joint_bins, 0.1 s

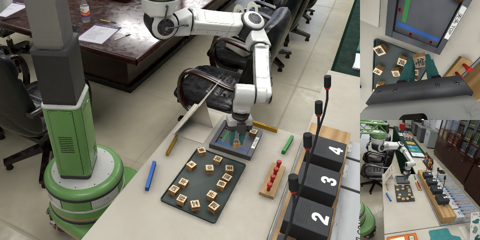R joints -22 85 117 110 -75 -67 -10, 644 -191 94, 0 1 -100, 99 14 0, 29. Torso joints 485. Base. Camera 429 -1313 1042, -1 80 -61, 100 3 3

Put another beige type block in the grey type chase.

118 132 131 124 123 133 164 52 128 128 128 128
